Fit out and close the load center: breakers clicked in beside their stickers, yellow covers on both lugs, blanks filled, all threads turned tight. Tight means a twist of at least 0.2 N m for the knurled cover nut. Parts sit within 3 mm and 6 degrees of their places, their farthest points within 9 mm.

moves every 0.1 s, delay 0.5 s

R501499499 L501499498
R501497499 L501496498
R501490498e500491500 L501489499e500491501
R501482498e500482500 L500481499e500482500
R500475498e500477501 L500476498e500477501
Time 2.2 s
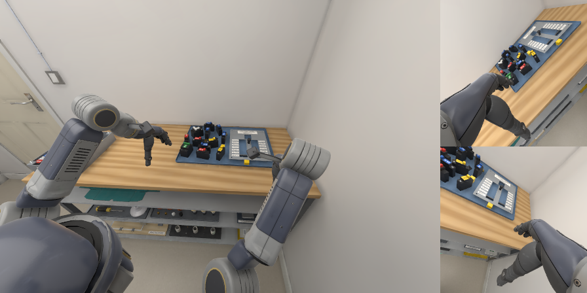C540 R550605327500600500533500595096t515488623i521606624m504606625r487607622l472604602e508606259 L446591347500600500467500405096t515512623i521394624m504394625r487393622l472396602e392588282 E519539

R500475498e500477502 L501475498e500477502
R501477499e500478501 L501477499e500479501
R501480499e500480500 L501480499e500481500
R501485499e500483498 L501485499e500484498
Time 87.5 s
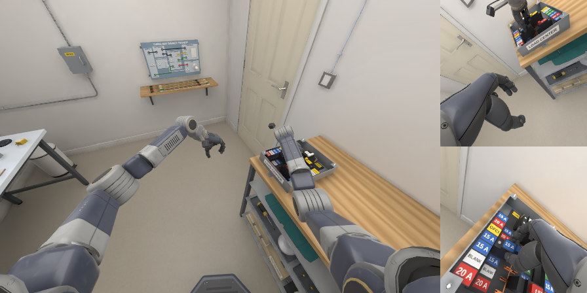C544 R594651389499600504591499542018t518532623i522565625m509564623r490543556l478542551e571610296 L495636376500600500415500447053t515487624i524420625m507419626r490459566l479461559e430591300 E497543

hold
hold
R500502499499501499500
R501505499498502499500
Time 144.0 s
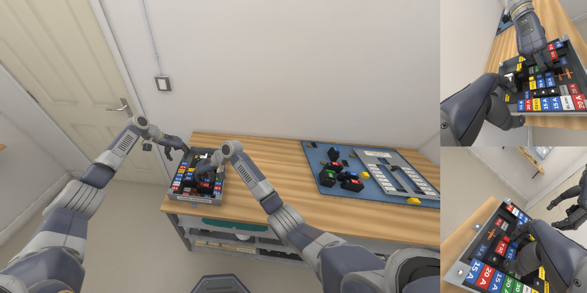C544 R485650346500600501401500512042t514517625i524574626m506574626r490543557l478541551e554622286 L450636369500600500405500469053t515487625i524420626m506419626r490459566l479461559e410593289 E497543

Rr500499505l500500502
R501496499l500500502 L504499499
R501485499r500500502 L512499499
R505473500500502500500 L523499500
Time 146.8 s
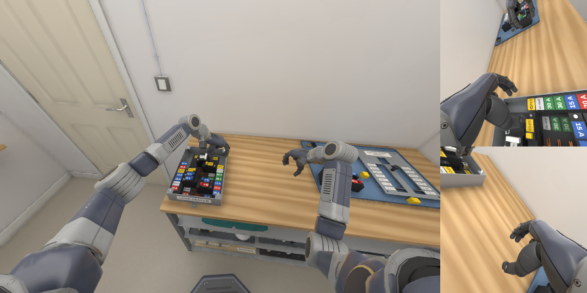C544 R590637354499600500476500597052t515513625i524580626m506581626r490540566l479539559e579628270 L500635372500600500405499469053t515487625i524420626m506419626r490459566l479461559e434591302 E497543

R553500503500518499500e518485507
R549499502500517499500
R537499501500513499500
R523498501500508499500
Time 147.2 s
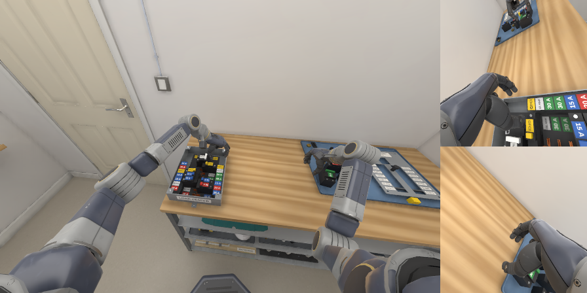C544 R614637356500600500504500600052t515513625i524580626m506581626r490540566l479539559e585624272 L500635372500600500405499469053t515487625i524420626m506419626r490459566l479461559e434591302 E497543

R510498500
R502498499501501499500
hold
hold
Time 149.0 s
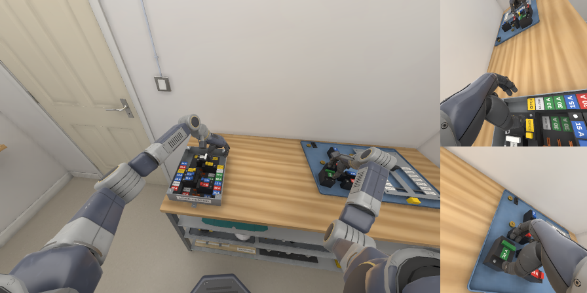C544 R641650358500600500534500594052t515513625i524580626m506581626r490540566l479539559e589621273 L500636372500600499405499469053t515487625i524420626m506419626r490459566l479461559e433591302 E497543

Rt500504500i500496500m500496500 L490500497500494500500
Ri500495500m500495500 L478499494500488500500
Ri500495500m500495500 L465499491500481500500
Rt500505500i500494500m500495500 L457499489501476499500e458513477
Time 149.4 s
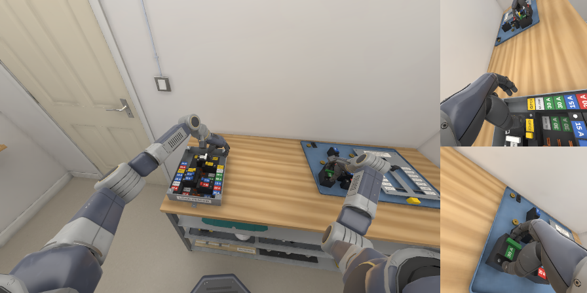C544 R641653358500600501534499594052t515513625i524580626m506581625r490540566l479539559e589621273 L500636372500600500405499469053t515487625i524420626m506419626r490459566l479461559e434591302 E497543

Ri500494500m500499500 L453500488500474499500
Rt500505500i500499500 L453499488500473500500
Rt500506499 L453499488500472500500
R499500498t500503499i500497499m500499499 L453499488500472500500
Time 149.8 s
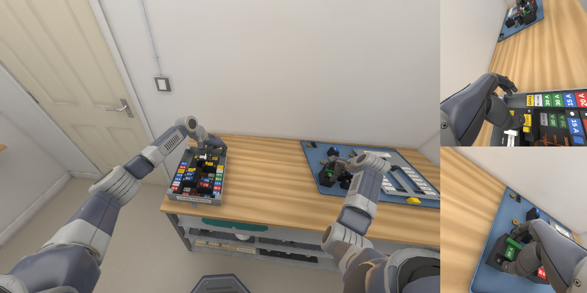C544 R641653358500600501534499594048t515515625i524578626m506577625r490540566l479539559e589621273 L493635371499600499410499457053t515487625i524420626m506419626r490459566l479461559e424595297 E497543

R499492499t502519496i499487497m500490497r500500499l500500499 L452500488499473500500e479508475
R500481499t503535489i498478495m499481494r500500497l500500497 L452500489499473500500e482506476
R500463500t506548479i497473492m499476491l501500497 L453500489499473500500
R498451499r500500497 L457500489500475500500
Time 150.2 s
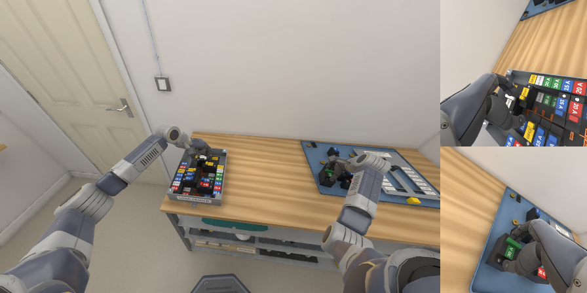C544 R641653358500600500534500594044t515517625i524576626m506577626r490540566l479539559e589621273 L474635366500600500433500425053t515487625i524420626m506419626r490459566l479461559e408600284 E497543

R488449498500496500500t506549478i497474492m499477492r500500497l501501498 L466499491500481501500
R476455499500492500500t505544482i497476493m499479493l501501498 L477499493500487501500
R461472499500487500500t504538486i498479494m499482494r500500497l500500498 L489500497500493500500
R450489499500484500500t503530491i499483496m500486496r500500497l500500498
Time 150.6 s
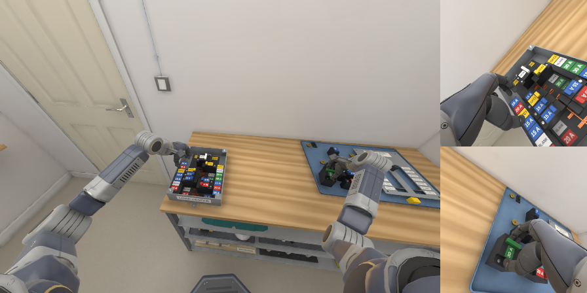C544 R641648358500600500534500594038t515520624i524573625m506573625r490540564l478539558e590619274 L453635361501600500469500405053t515487625i524420626m506419626r490459566l479461559e400605272 E497543

R445498499499482501500t502522494i499487497m500490497l500500498
R444499499499481501500t501515497i499491498m500493498r500501497l500501498
R444500498500481500500t501511498i499493499m500495499l500501498e489509496 L499499498
R444500498500482500500t501509498i500494499m500497499
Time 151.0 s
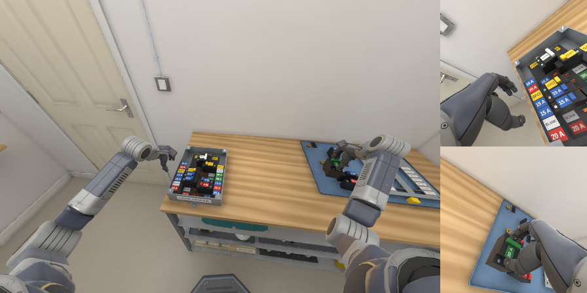C544 R634628358500600501526499597037t515521624i523573626m506573625r490540561l479540555e591617277 L440635358500600500495500400053t515487625i524420626m506419626r490459566l479461559e399607267 E497543

R444499498500482501500t501513498i499493499m500496499r499501499l500501499
R444499499500481501500t502520496i499490498m500492498r499502499
R445500499500481501500t503531491i498484496m499486496r499501500
R445499499500482500500t504541485i498478494m499481493r500501500
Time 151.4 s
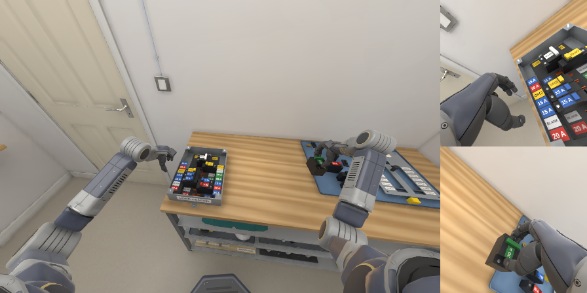C544 R610628358500600500499500600039t515519624i524573626m506574625r490541558l479540552e585622275 L440636358500600500496500400053t515487625i524420626m506419626r490459566l479461559e399607267 E497543

R445499498500482500500t504539485
R445499498500482501500t504538486i498479494r500501499
R445500498500482501500t504534489i497481495m500484495
R445499498500481500500t503528492i498484496m500486496
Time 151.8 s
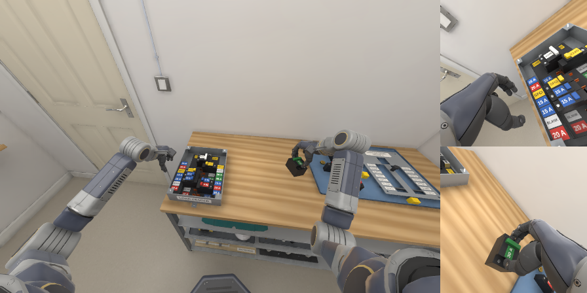C544 R586628357500600500471500596039t515520624i524573626m507574625r490542556l478542551e580624276 L440635358500600500496500400053t515487625i524420626m506419626r490459566l479461559e399607267 E497543

R446499499500481500500t503522494i498487497m500490497
R446499499500482501500t502516496i499490498m499492498
R445500498500482501500t502512498i499492499m499494499
R445499498500482500500t501511498i499493499m499495499
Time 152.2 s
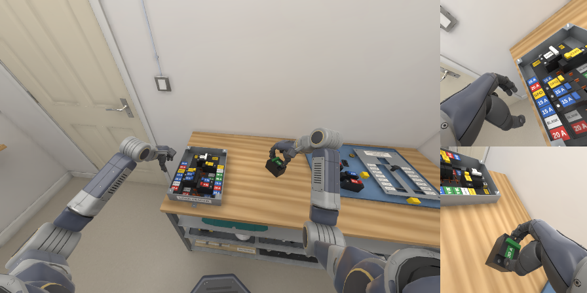C544 R562628357500600500446500584038t514521624i524573626m506574625r490543556l478542551e575625278 L440635358500600500496500400053t515487625i524420626m506419626r490459566l479461559e399607267 E497543

R446499498500482500500t502517497i499491498m500493498
R446499499501482501500t502526494i498487497m500489497
R446499499501482501500t503534490i498483496m500485495e485487518
R446499498500482501500t503535488i498481495e483484520 L501499499
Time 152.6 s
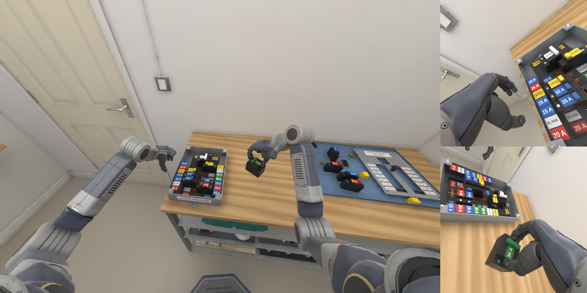C544 R538628356500600500425500566039t515520624i524573626m506574625r490543556l478542551e570623283 L440635358500600500496500400053t515487625i524420626m506419626r490459566l479461559e399607267 E497543

R447499498500482500500t503534489i498482495
R449499498500483500500t503531491i498483496
R460499499501487501500t503529491m499486495
R473499498501491501500t503525494i499486497m499489497
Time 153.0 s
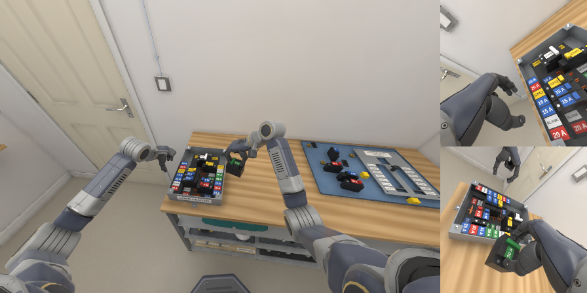C544 R514629356500600500410500543038t515520624i524573626m506573626r490543556l478542551e563618290 L440636358500600500496500400053t515487625i524420626m506419626r490459566l479461559e399607267 E497543

R488498498500495501500t502519496i499489498m499491498
R498498499t502515497i499491498m500493498
Rt501513498i499492499m500495499
Rt501512498i499493499
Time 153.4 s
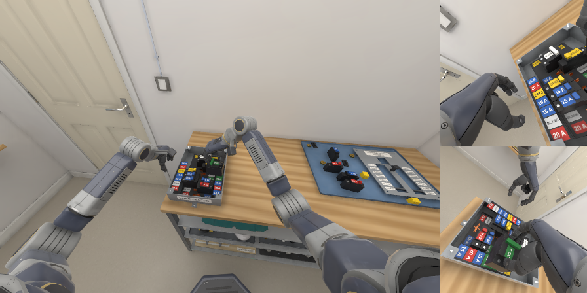C544 R491629356501600499402501518038t515520624i524573626m507573625r490543556l478542551e554611298 L440635358500600500496500400053t515487625i524420626m506419626r490459566l479461559e399607267 E497543

Rt501518496i499491498m500493498
Rt502522495i499488498m500491497
Rt502525494i499487497m499489497
Rt502528492i499485496m499488496 L502499499
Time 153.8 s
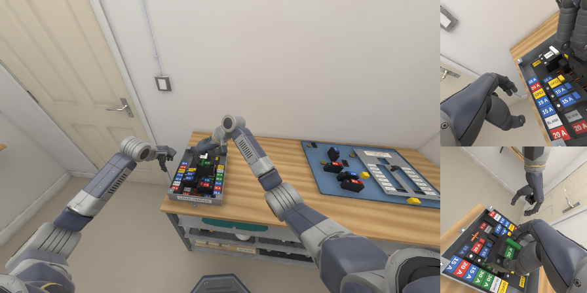C544 R486629356500600500401500511039t515519625i524573626m506574626r490543556l478542551e552609299 L440635358500600500496500400053t515487625i524420626m506419626r490459566l479461559e399607267 E497543

hold
Rt502526493i498486497
hold
hold
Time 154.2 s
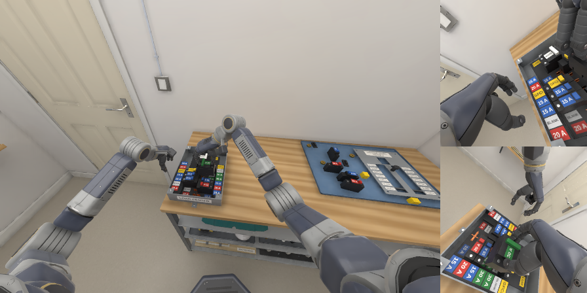C544 R486629356500600500401500512039t515519624i524573626m507573626r490543556l478542551e552610299 L440635358500600500496500400053t515487625i524420626m506419626r490459566l479461559e399607267 E497543

R500509501501502500500t503524494i499487497m500489497
R500521503501504500500t502523494m500490497
R500529501t502521495i499488497
R501530499m500491497
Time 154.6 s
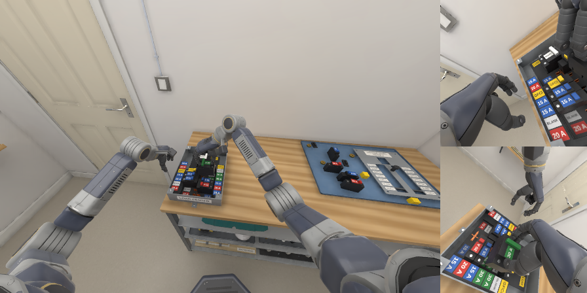C544 R486629356500600500401500512038t514520624i524573626m506573626r490543556l478542551e552610299 L440635358500600500496500400053t515487625i524420626m506419626r490459566l479461559e399607267 E497543

R501526498501500501500t502520495
R501519497t502521495
R501514497501500500500t502524494m499490497
R501511498t503529492i498486497m499488496
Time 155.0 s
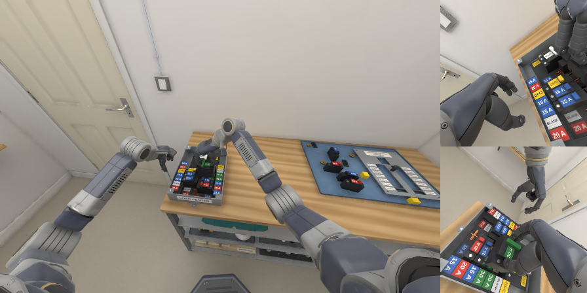C544 R486635357500600500401500515038t515520624i524573626m507573626r490543556l478542551e552613296 L440635358500600500496500400053t515487625i524420626m506419626r490459566l479461559e399607268 E497543

R501512498t503531491i498484497m499487496
R501513499t504531491
R501512499t504529492
R501515498t504528493i499486497m500488497
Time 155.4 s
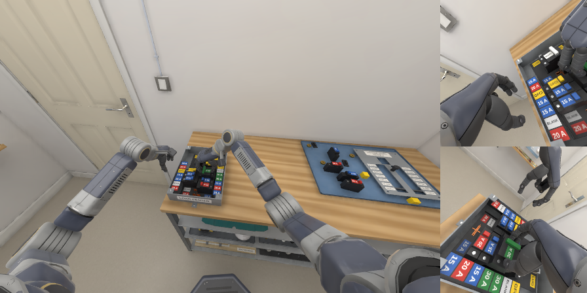C544 R486646356499600501401499515039t515519624i524573626m507573625r490543556l478542551e552616293 L440635358500600500496500400053t515487625i524420626m506419626r490459566l479461559e399607267 E497543

R501515498t503525494i499487497m500489497
R501514499t503524495
R501506499t502523495m499490497
R501499498
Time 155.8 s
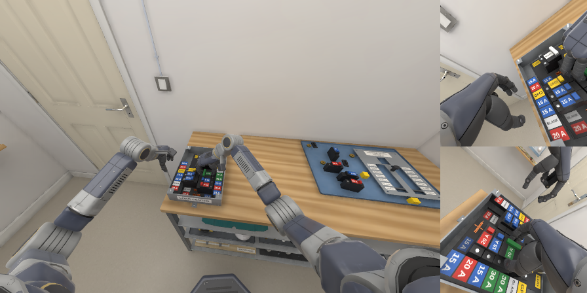C544 R486650357499600502401499515038t514519624i524572626m506573625r490543556l478542551e552617292 L440635358500600500496500400053t515487625i524420626m506419626r490459566l479461559e399607268 E497543

R501497498t502525494m499490497
Rt503526494i498487497m500489497
Rt503527493 L501498497
hold
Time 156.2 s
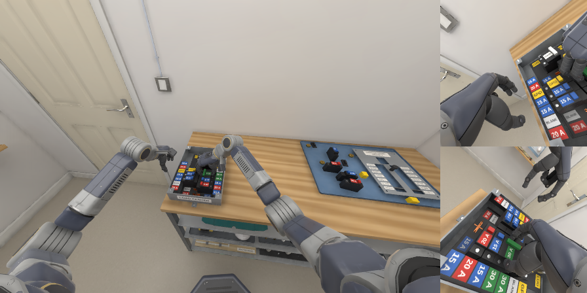C544 R485651358499600502401499515038t514519624i524572626m507573625r490543556l478542551e551617293 L440635359500600500496500400053t515487625i524420626m506419626r490459566l479461559e399607269 E497543

R501499498t502520496i499490498m499491498
Rt501507499i500496499m500497499
Rt500499500i500501500m500501500
Rt500498500i500502500m500502500
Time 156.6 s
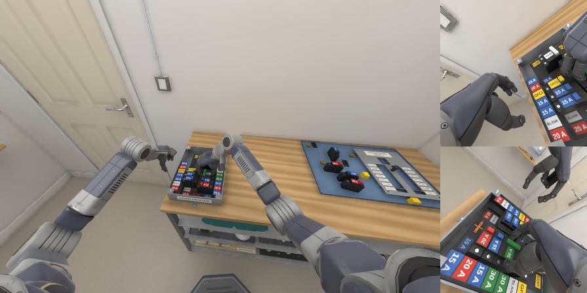C544 R486650356500600501401500515038t514519624i524572626m507573625r490543556l478542551e552617292 L440635358500600500496500400053t515487625i524420626m506419626r490459566l479461559e399607267 E497543

Rt500497500i500503500m500503500
Rt500496500i500504500m500504500
Rt501495500i500507500m500506500r500498503l501498502
Rt501497500r500499503l500498505
Rt501499500i500503500r500498506l500499504
Rl500499503
R501497499
